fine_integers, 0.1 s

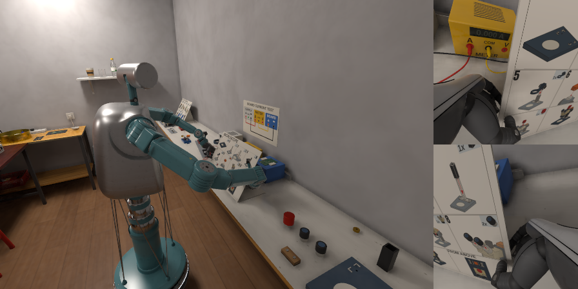R 530 -264 81, -34 76 -56, 87 3 -50, 11, tips 17 28 107, 17 66 107, 6 43 74. L 519 116 81, -30 -78 -56, -87 -3 50, 11, tips 18 -28 107, 18 -66 108, 6 -44 74. Base. Camera 14 -1095 698, 38 85 -36, 91 -42 -4
53039,-26358,8146,-16960,-13630,-2883,1114,1746,2829,10660,1744,6574,10731,605,4312,7364,51860,11579,8060,17401,-13105,3212,1138,1786,-2840,10682,1774,-6602,10782,645,-4354,7373,0,0,0

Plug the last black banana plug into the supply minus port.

53352,-27101,8646,-16962,-13629,-2882,2107,1646,1929,10660,1644,7474,10731,601,4341,7368,52127,12256,8560,17402,-13104,3212,2093,1686,-1940,10682,1674,-7402,10782,645,-4360,7436,16,0,4
